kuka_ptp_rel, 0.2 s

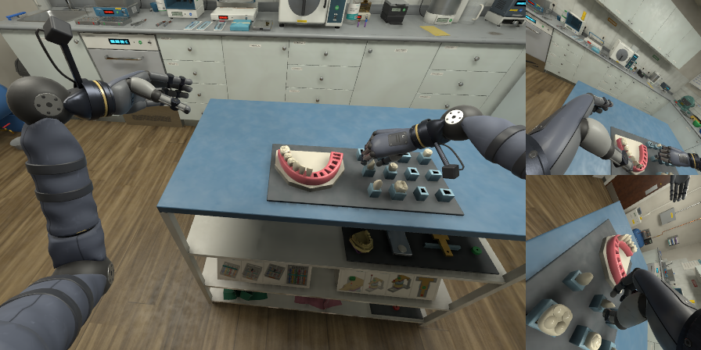R joints 83 49 -92 71 122 -51 -90, 657 -256 60, 41 0 -91, 0 100 0, 13, tips 15 27 125, 15 67 126, 6 44 74, -10 40 66, -22 39 60. L joints 36 22 11 116 58 -86 66, 567 211 290, 26 -90 -35, -96 -29 5, 96, tips 15 12 123, 21 -106 124, 4 -106 125, -13 -107 122, -28 -104 102. Torso joints 693. Camera 130 8 526, 69 7 -72, 10 -100 0

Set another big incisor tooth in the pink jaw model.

R: PTP_REL {A1 -0.13, A2 -0.20, A3 -0.90, A4 -0.32, A5 0.74, A6 0.76, A7 -0.80}
R: GRIP(4.4)
R: SET_thumb({thumb_x 0.1, thumb_y 0.9, thumb_z 0.0})
R: SET_index({index_x 1.0, index_y -1.8, index_z 0.1})
L: PTP_REL {A1 0.23, A2 0.06, A3 -0.02, A4 -0.05, A5 0.04, A6 -0.14, A7 0.12}
SET_torso({t1 -1.4})
